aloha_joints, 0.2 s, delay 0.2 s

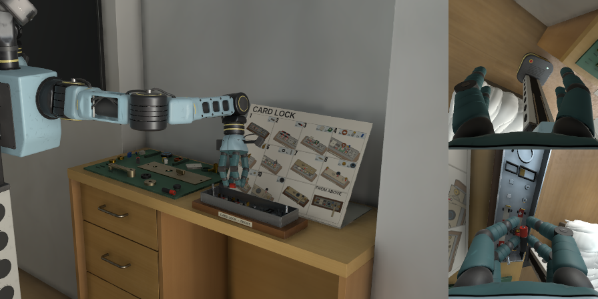R joints 79 97 -84 90 -102 101 -15, 299 -618 95, -29 -19 -94, -94 -9 31, 9, tips 19 -13 131, 19 12 130, -19 14 131, -19 -13 131. L joints 129 86 -94 134 -63 112 -14, 299 300 257, 0 0 -100, 39 -92 0, 112, tips 19 66 131, 19 -66 131, -19 -66 131, -19 66 131. Torso joints 647. Base. Camera -967 -1399 613, 81 52 -27, 54 -84 0
[2.244, 1.496, -1.648, 2.331, -1.106, 1.951, -0.249, 1.00, 0.019, 0.066, 0.131, 0.019, -0.066, 0.131, -0.019, -0.066, 0.131, -0.019, 0.066, 0.131, 1.384, 1.693, -1.469, 1.575, -1.779, 1.759, -0.256, 0.08, 0.019, -0.013, 0.131, 0.019, 0.012, 0.130, -0.019, 0.014, 0.131, -0.019, -0.013, 0.131, 0.647, 0.000, 0.000, 0.000]

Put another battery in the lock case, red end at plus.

[2.244, 1.496, -1.648, 2.331, -1.105, 1.952, -0.248, 1.00, 0.019, 0.066, 0.131, 0.019, -0.066, 0.131, -0.019, -0.066, 0.131, -0.019, 0.066, 0.131, 1.337, 1.621, -1.495, 1.382, -1.759, 1.744, -0.145, 0.08, 0.019, -0.013, 0.130, 0.019, 0.012, 0.130, -0.019, 0.010, 0.130, -0.019, -0.010, 0.130, 0.647, 0.000, 0.000, 0.000]
